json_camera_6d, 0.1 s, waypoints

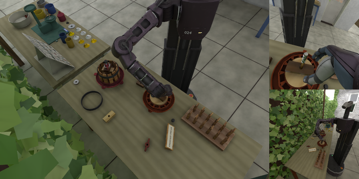R 159 15 1053, -19 33 92, 88 -35 31, 53, tips 13 6 105, 20 72 105, 5 72 105, -8 33 53, -19 34 48. Base. Camera 1082, -7 -55 -83
{"arm": {"position": [0.159, 0.015, 1.053], "rotation": [-0.428, -0.876, 0.222, 0.883, -0.352, 0.311], "gripper": 0.053, "thumb": [0.013, 0.006, 0.105], "index": [0.020, 0.072, 0.105], "middle": [0.005, 0.072, 0.105], "ring": [-0.008, 0.033, 0.053], "little": [-0.019, 0.034, 0.048]}, "base": [0.000, 0.000, 0.000]}

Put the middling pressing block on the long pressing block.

{"arm": {"position": [0.148, 0.030, 1.021], "rotation": [-0.120, -0.960, 0.252, 0.988, -0.090, 0.129], "gripper": 0.053, "thumb": [0.013, 0.006, 0.105], "index": [0.020, 0.073, 0.106], "middle": [0.005, 0.071, 0.105], "ring": [-0.009, 0.034, 0.054], "little": [-0.019, 0.034, 0.048]}, "base": [0.000, 0.000, 0.000]}
